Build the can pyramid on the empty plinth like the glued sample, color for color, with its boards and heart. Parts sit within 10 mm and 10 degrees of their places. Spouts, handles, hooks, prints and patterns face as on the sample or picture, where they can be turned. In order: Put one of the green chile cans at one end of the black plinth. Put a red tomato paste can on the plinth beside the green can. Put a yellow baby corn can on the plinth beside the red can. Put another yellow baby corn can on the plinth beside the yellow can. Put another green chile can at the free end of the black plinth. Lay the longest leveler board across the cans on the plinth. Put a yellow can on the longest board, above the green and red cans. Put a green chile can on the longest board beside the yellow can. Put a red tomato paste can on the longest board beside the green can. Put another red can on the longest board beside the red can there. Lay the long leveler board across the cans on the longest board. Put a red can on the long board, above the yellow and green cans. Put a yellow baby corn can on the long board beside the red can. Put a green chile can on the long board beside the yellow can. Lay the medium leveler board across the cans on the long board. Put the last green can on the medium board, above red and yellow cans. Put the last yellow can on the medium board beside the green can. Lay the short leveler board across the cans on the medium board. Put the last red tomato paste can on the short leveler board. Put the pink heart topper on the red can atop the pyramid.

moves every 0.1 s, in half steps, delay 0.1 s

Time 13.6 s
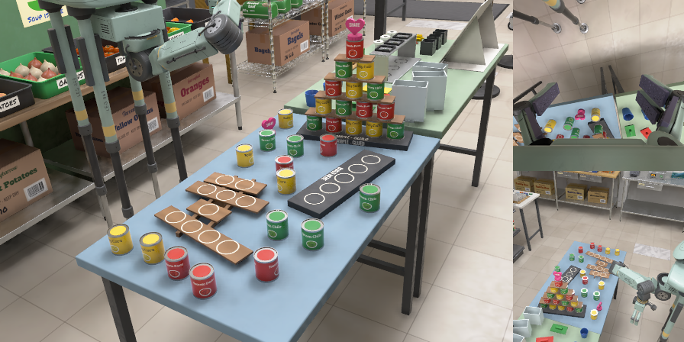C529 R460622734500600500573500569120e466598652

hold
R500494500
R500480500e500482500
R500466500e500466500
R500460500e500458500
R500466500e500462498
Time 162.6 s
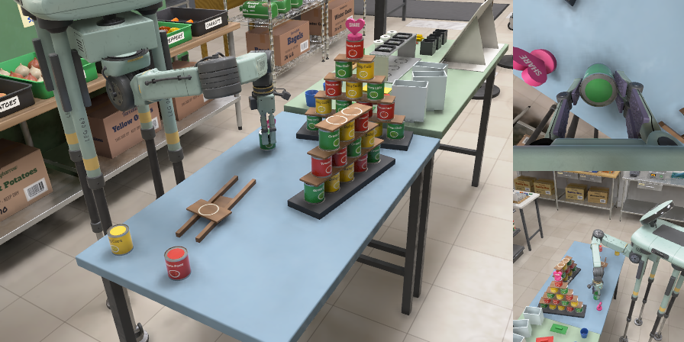C529 R494676633500600500520500402052e469598548

R520422479500496502500
R535418464500490502500
R549418452500484500500
R555424445500482500500
R558426441500480500500
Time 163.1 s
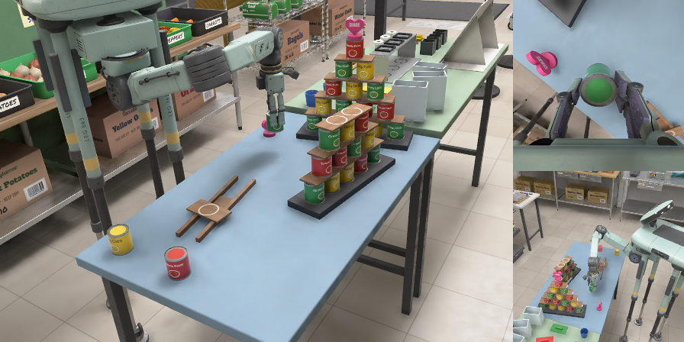C529 R503656624500600500529500404052e463591544

R559428442500480500500
R557428443498480500500
R557426443498480500500
R555424443498480500500
R558424441500478498500
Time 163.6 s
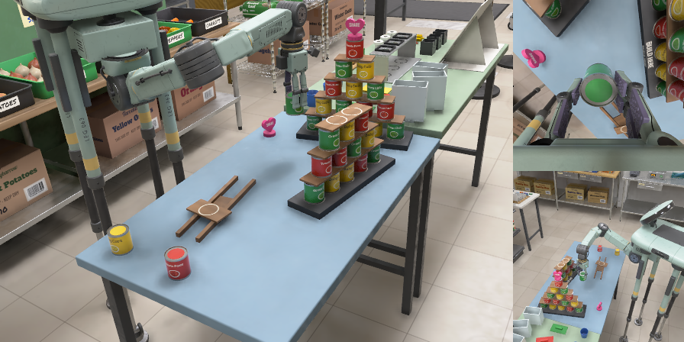C529 R518637609499600500546501411052e459587542

R558430441500478498500
R562432438498480500500
R565440437498480500500
R569454433498480498500
R572468428498480498500
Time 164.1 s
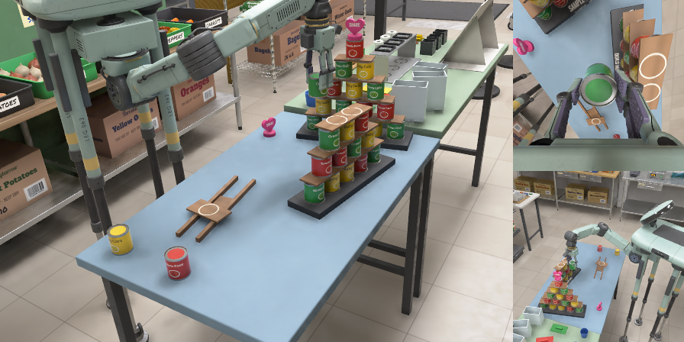C529 R534619593499600500562501422052e461583546

R575484426498482498500
R569502433498484500500
R554518447498490500500
R537526464498496498500
R520526479
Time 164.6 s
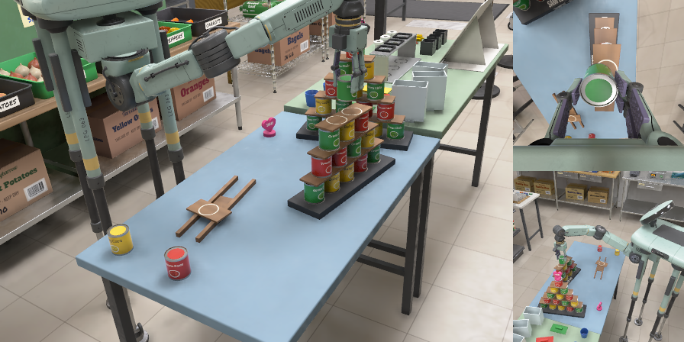C529 R551618576499600500572501431052e468585554

R510520492
R504510499
hold
hold
hold
R498510500
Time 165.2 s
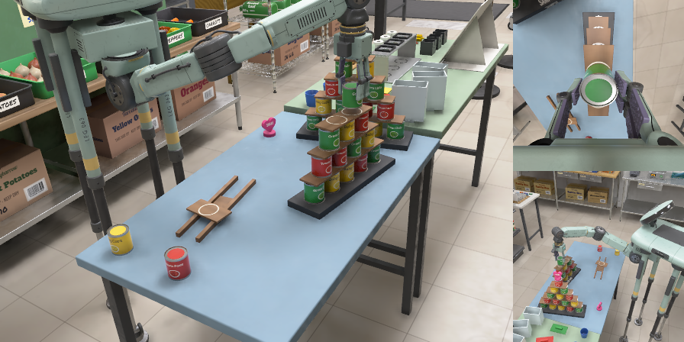C529 R553621574500600500572500431052e469587553

R498520500
R498522498
R500516500
R500508500
hold
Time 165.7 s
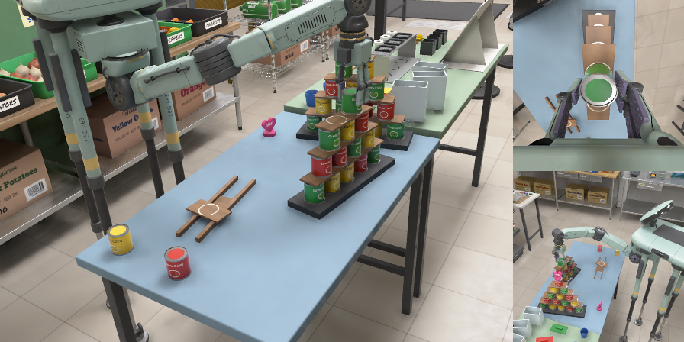C529 R553626574500600500572500431052e469589552

hold
R500502500500500500524
hold
hold
hold
